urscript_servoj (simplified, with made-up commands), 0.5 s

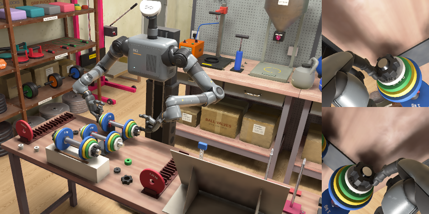R joints -13 44 -8 128 89 -74 111, 393 -125 122, -2 100 1, 8 1 -100, 41, tips 17 7 123, 27 86 125, 6 44 75, -13 40 67. L joints -11 50 -4 124 100 -80 121, 395 160 131, 4 -100 1, 17 1 99, 40, tips 17 -8 124, 27 -84 125, 6 -44 75, -13 -41 66. Torso joints 675. Base. Camera 1702 997 972, -79 -44 -43, -50 86 5
right: servoj([-0.2325, 0.7748, -0.1350, 2.2297, 1.5469, -1.2852, 1.9381])
right: rq_move(146)
right: set_thumb([0.017, 0.007, 0.123])
right: set_index([0.027, 0.086, 0.125])
right: set_middle([0.006, 0.044, 0.075])
right: set_ring([-0.013, 0.040, 0.067])
left: servoj([-0.1934, 0.8753, -0.0676, 2.1633, 1.7373, -1.3902, 2.1157])
left: rq_move(149)
left: set_thumb([0.017, -0.008, 0.124])
left: set_index([0.027, -0.084, 0.125])
left: set_middle([0.006, -0.044, 0.075])
left: set_ring([-0.013, -0.041, 0.066])
set_torso([0.675])
set_base([0.000, 0.000, 0.0000])

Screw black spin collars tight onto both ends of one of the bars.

right: servoj([-0.2305, 0.7739, -0.1359, 2.2280, 1.5465, -1.2838, 1.9360])
right: rq_move(150)
right: set_thumb([0.017, 0.008, 0.123])
right: set_index([0.027, 0.083, 0.125])
right: set_ring([-0.013, 0.040, 0.066])
left: servoj([-0.1896, 0.8747, -0.0695, 2.1560, 1.7381, -1.3919, 2.1123])
left: rq_move(145)
left: set_thumb([0.017, -0.007, 0.124])
left: set_index([0.027, -0.087, 0.125])
left: set_middle([0.006, -0.044, 0.074])
left: set_ring([-0.013, -0.041, 0.067])
set_base([0.000, 0.000, 0.0004])
